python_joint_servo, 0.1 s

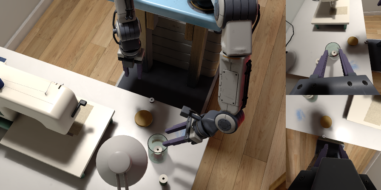R joints -36 34 121 0 25 27, 578 28 185, 0 -1 -100, 16 -99 0, 36. L joints 25 57 93 54 55 33, 750 225 164, 17 -65 -74, -98 -19 -6, 36. Torso joints 757. Camera 1147 350 1150, -45 -23 -86, -39 92 -4
right.servo_j([-0.622, 0.595, 2.119, -0.009, 0.431, 0.469])
right.gripper.move(0.036)
left.servo_j([0.434, 0.990, 1.623, 0.949, 0.954, 0.570])
left.gripper.move(0.036)
torso.move(0.757)

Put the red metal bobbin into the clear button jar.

right.servo_j([-0.667, 0.706, 2.086, 0.012, 0.350, 0.459])
left.servo_j([0.525, 1.109, 1.562, 1.078, 1.127, 0.448])
